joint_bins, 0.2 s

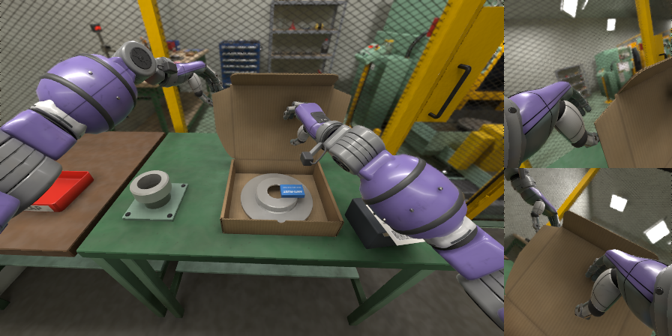R joints 71 38 -40 108 13 -43 43, 663 -113 214, 69 23 -69, 66 19 73, 59, tips 15 10 125, 21 83 126, 4 84 125, -13 84 122. L joints 109 29 -60 54 93 -43 -4, 759 112 277, 28 -50 -82, -84 29 -46, 45, tips 15 -17 124, 21 -77 125, 4 -77 126, -13 -78 121. Torso joints 421. Base. Head 0 39. Camera 176 0 464, 78 0 -63, 0 -100 0

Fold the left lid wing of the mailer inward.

129 128 128 128 129 128 128 156 128 128 128 128 128 128 128 128 128 128 128 128 130 132 119 144 121 125 152 117 128 128 128 128 128 128 128 128 128 128 128 128 127 128 128 128 128 128
